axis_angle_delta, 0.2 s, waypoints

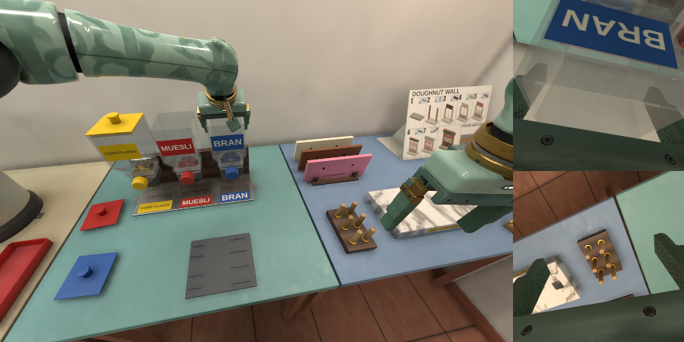R 334 -258 1062, 0 0 -100, 0 100 0, 110. L 654 103 1042, 47 9 -88, -18 98 0, 102. Base. Camera 178 2 1308, 73 2 -68, 3 -100 0

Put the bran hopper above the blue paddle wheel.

right position: 0.0 0.0 0.0
left position: 0.0 0.0 -0.3; gripper: 11.0
base: 0.0 0.0 0.0
